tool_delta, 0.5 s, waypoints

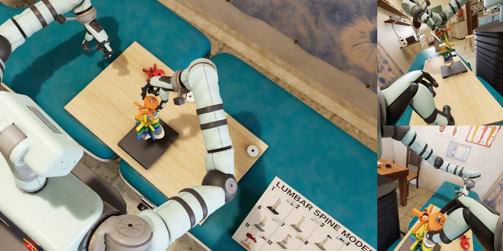R -46 1337 624, -31 88 -36, -76 0 65, 25, tips 13 13 105, 12 64 105, 5 38 52. L -227 1443 835, -17 90 -39, -91 0 42, 30, tips 13 -10 91, 13 -69 91, 5 -36 63. Camera 2339, 4 92 38, 100 -4 0

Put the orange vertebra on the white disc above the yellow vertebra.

R489500522500500500485t500511498i501488498m500500500 L500500500500500500501t500500500i500500500m500500500
